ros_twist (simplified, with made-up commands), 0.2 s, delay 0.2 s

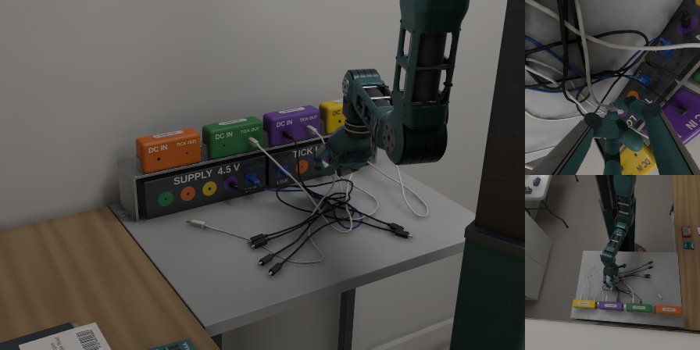R 383 -207 897, 60 -23 -77, 71 -28 64, 20, tips 0 30 107, 12 7 153, -11 6 152. Base. Camera -411 1004 1563, 57 -70 -43, -77 -63 0

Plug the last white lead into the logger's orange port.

twist: {linear: {x: 0.081, y: -0.034, z: -0.048}, angular: {x: 0.00, y: 0.00, z: 0.00}}
gripper: {position: 0.006}
thumb: {thumb_x: 0.000, thumb_y: 0.000, thumb_z: 0.000}
index: {index_x: 0.000, index_y: 0.000, index_z: 0.000}
middle: {middle_x: 0.000, middle_y: 0.000, middle_z: 0.000}
cmd_vel: {linear: {x: 0.000, y: 0.000}, angular: {z: 0.00}}
